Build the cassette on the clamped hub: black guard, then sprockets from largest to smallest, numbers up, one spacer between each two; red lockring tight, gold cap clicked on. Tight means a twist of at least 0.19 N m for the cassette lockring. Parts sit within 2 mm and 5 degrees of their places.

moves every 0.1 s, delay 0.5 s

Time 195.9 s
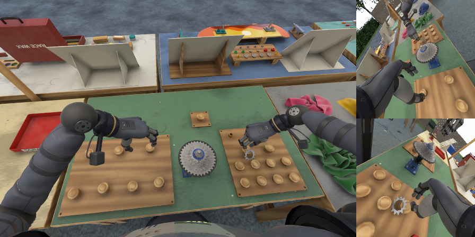C555 R573659326497600499400497491011t516538621i523564623m506564623r490542556l478542551e627578267 L466624308500600500407500464059t515491624i524416625m506416625r490459566l479461560e395616253 E495555

Rt500494501i500503501m500499499
Rt499486503i498514503m499489490
Rt500475503i496526502m499481473
Rt500470500i494530499m500481462
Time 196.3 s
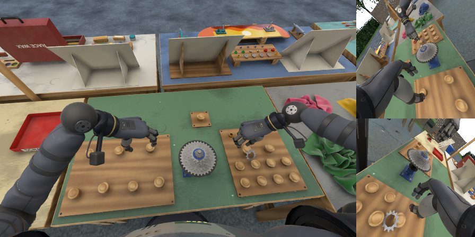C555 R567654324497600499400497492018t515533624i524565625m506565625r490540565l478539559e627577266 L466624308500600500407500464059t515491624i524416625m506416625r490459566l479461560e395616253 E495555

Rt501473497i495524496m501493465
Rt500483496i495514496m501499481
Rm500499492
R500500500m500499495
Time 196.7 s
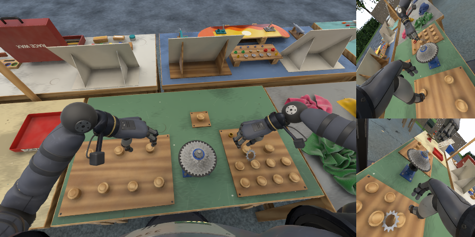C555 R567654324497600500400497492030t515521626i523575628m506557618r490540566l479539559e627577267 L466624308500600500407500464059t515491624i524416625m506416625r490459566l479461560e396616253 E495555

hold
Rt500508501i500497501
R502501498502499501500t500515501i500489502
R503503497506497502500t500515498i500489501
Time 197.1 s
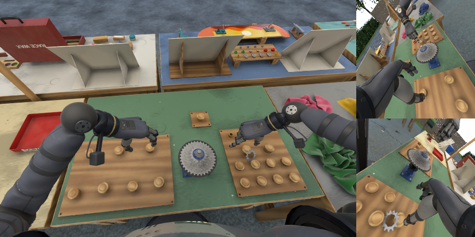C555 R566654324497600500400497492069t515490624i516604624m506544578r490540566l479539559e627577266 L466624308500600500407500464059t515491624i524416625m506416625r490459566l479461560e395616253 E495555

R505505495509495502500t500512492i500488497
R506507494511494503500t501513485i500489491
R507508493512493504500t501510486i501486483
R508508492513493504500t501511490i501489486
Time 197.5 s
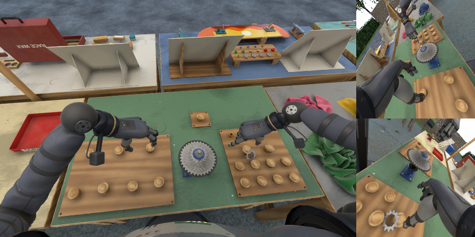C555 R567654324497600500400497492065t515493624i515603624m506543574r490540566l479539559e627577266 L466624308500600500407500464059t515491624i524416625m506416625r490459566l479461560e395616253 E495555

R509508492514493504500t501515496i501490492
R508509492514493504500t501514498i501490498
R508509493514492504500t501508500i502488500
R508509493514492504500i501490500
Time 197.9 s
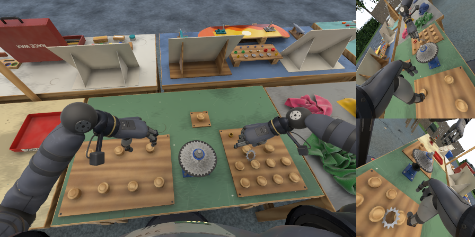C555 R569657322491598516402494482033t516514611i515581615m506543574r490540566l479539559e630574261 L466624308500600500407500464059t515491624i524416625m506416625r490459566l479461560e395616253 E495555

R508510493513493505500t500501500i500495500
R507510493513493505500t500497500
R506509494512493504500t500499498i501495498m500500499r500500499l500501499
R505508495511494503500t500502500i500498500m500500501r500501500l500501500
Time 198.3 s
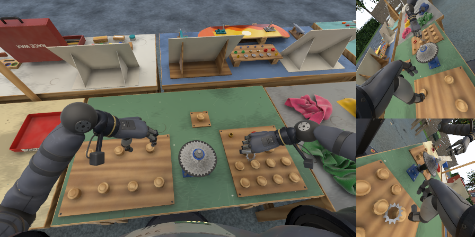C555 R573661320482592535405493470011t517529606i517568608m506543574r490540566l479539559e632572256 L466624308500600500407500464059t515491624i524416625m506416625r490459566l479461560e395616253 E495555

R506511496507496502500t500503500i500500501r500500501e497513491
R506514495503498501500t500503499i500498499m500501500r500500499e496516490
R504513496501499500500t500501500i500501500m500501500r500499500e496514493
R501510499t500501499i500498499r500500499e496512496
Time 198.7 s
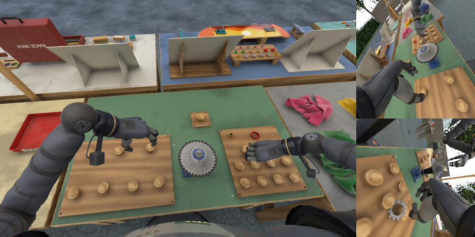C555 R575664317473583548409494460009t517529607i518563608m506543574r490540566l479539559e632573252 L466624308500600500407500464059t515491624i524416625m506416625r490459566l479461560e395616253 E495555

R500506500t500500501i500501501r500500501
hold
hold
hold
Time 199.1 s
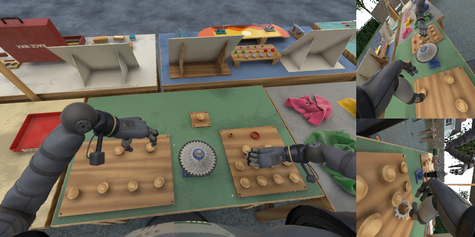C555 R578669315468578554411495455005t517532606i518560607m506543574r490540565l478539559e631578248 L466624308500600500407500464059t515491624i524416625m506416625r490459566l479461560e395616253 E495555

R499504503
R497508506
R495510508e492519499
R495510508e491521497
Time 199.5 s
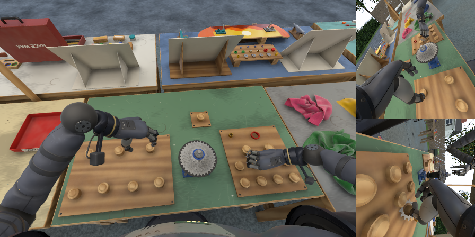C555 R578671315468578554411495454005t517532607i518561608m506544574r490540566l478540559e630580248 L466625308500600500407500464059t515491624i524416625m506416625r490459566l479461560e395616253 E495555

R497508505e492516498
R498505504e494511499
hold
hold
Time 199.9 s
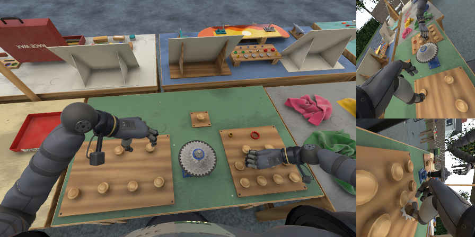C555 R576674318468578554411495454005t517532607i518561608m506544574r490540566l478540559e628585248 L466624308500600500407500464059t515491624i524416625m506416625r490459566l479461560e395616253 E495555

hold
Rt500504500i500496500
Rt500505500i500495500
Ri500495500
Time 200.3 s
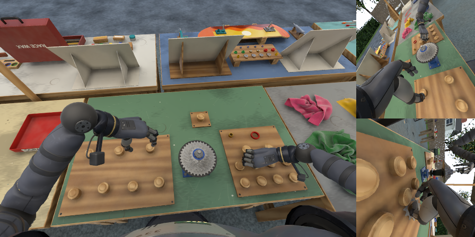C555 R575677319468578554411495454005t517532607i518561608m506544574r490540566l478540559e625590248 L466624308500600500407500464059t515491624i524416625m506416625r490459566l479461560e395616253 E495555

Ri501495500
Rt500499500i500499500
Rt501501497i501496497m500500499r500500499
Rm500500498r500500498l501500498
Rt501504498i501496498m500500497r500500497
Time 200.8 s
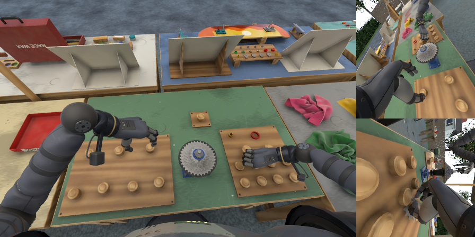C555 R575677319468578554411495454000t517536607i518558608m506544574r490540566l478540559e625590247 L466624308500600500407500464059t515491624i524416625m506416625r490459566l479461560e395616253 E495555

Rt500505498m500500497r500500497l500500498
Rt500506498i500495499m500500497r500500497l500500498
Rt500506497i500494498m500500497l500500498
R500499499t501507496i501493496m500500497r500501498l500501498
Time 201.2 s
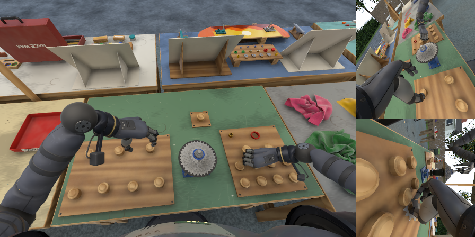C555 R575677319468578554411495454000t518535606i519555608m506544573r490540566l478540559e625590247 L466624308500600500407500464059t515491624i524416625m506416625r490459566l479461560e395616253 E495555

Rt501509496i502492496r500501498l500501498
R501498499
R501498498t501510495i502491495m500500498r500501498l501500498
hold
